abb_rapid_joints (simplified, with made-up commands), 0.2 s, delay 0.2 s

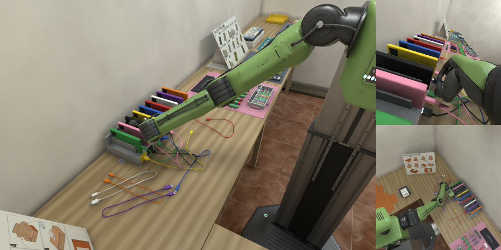R joints 18 43 40 -99 151, 260 -655 85, -12 -37 -92, -98 -9 17, 0, tips 16 36 106, 19 54 109, 7 46 63, -10 43 56. Torso joints 841. Base. Camera 804 -42 789, -60 -49 -63, -62 79 -2
MoveAbsJ [18.3,42.5,40.2,-98.6,151.4], v10, fine, tool0;
g_MoveTo 0.0;
Set_thumb [15.9,36.2,106.4];
Set_index [19.2,53.8,109.0];
Set_middle [6.6,45.6,62.7];
Set_ring [-10.1,43.4,55.9];
Set_torso [840.9];
Set_base [0.0,0.0,0.0];

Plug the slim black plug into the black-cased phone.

MoveAbsJ [17.0,42.1,42.3,-100.2,152.6], v50, fine, tool0;
Set_thumb [19.0,47.2,100.9];
Set_index [21.2,42.8,101.5];
Set_middle [6.6,45.6,61.7];
Set_ring [-10.1,43.4,54.9];
